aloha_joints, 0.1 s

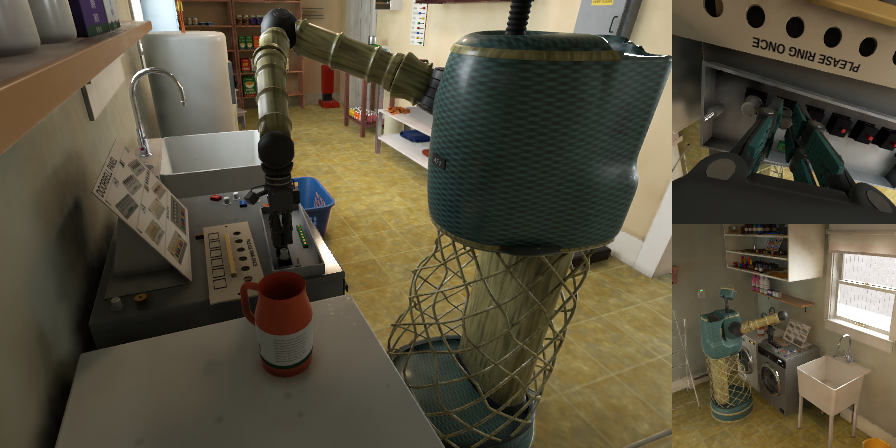R joints 113 34 53 123 95 61 -96, 588 -76 59, 0 0 -100, -4 -100 0, 15. Torso joints 668. Base. Camera 718 813 573, -26 -84 -47, -96 29 1
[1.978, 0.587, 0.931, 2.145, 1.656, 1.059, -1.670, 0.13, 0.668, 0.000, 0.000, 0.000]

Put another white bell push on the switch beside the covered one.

[1.973, 0.586, 0.927, 2.144, 1.648, 1.054, -1.668, 0.00, 0.668, 0.000, 0.000, 0.000]
